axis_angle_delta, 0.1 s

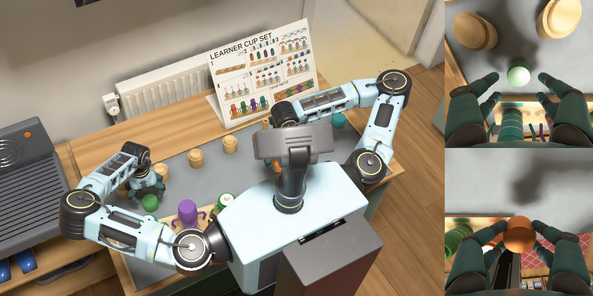R 332 -167 172, 1 0 -100, -16 -99 0, 35, tips 19 -24 130, 19 27 131, -19 26 131, -19 -26 131. L 465 244 88, 0 0 -100, -17 -99 0, 60, tips 19 38 131, 19 -39 131, -19 -38 131, -19 38 131. Base. Camera -359 343 1403, 54 -25 -81, -45 -89 -3

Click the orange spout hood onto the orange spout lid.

right position: -3.0 4.5 3.5; rotation: -0.26 0.96 -0.08 0.6; gripper: 2.0; thumb: -0.1 2.6 -1.1; index: 0.0 -4.2 -2.3; middle: 0.0 -4.2 -2.2; ring: 0.0 4.0 -2.1
left position: 0.0 0.0 0.0; rotation: -0.95 -0.31 0.03 0.1; thumb: 0.0 0.1 0.0; index: 0.0 0.0 0.0; middle: 0.0 0.0 0.0; ring: 0.0 0.0 0.0
base: 0.0 0.0 0.0
